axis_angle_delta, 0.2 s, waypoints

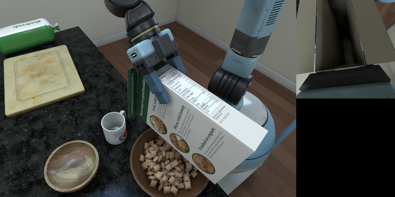R 538 66 1232, -13 67 -74, -98 -20 -1, 60. Camera 754 281 1534, -38 -55 -74, -83 56 1

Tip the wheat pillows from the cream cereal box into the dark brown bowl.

position: -0.4 -2.4 0.9; rotation: -0.89 -0.21 0.40 13.7; gripper: 5.2
